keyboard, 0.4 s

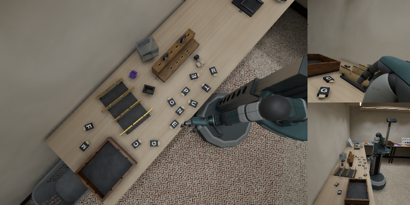R 197 1089 49, -57 72 -40, -82 -42 39, 39, tips 15 9 124, 15 84 125, 6 43 74. Base. Camera 1221, 0 98 19, 100 0 0

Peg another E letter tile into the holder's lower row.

> a7 f25 w27 k7 e6 l5
